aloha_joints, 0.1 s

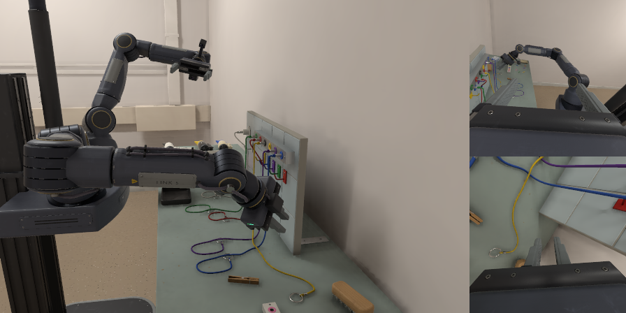R joints 73 63 77 76 -54 47 30, 600 -449 132, 62 34 -71, 42 62 67, 23. L joints 23 20 28 85 48 93 92, 410 85 461, -27 -94 -21, -95 23 21, 110. Torso joints 524. Camera 374 -1130 488, 16 95 -27, 99 -16 1
[0.393, 0.344, 0.495, 1.486, 0.833, 1.632, 1.606, 1.00, 1.272, 1.108, 1.348, 1.320, -0.943, 0.820, 0.524, 0.21, 0.524]

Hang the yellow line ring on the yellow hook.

[0.393, 0.344, 0.495, 1.487, 0.833, 1.632, 1.606, 1.00, 1.208, 1.097, 1.282, 1.250, -1.013, 0.848, 0.443, 0.21, 0.524]
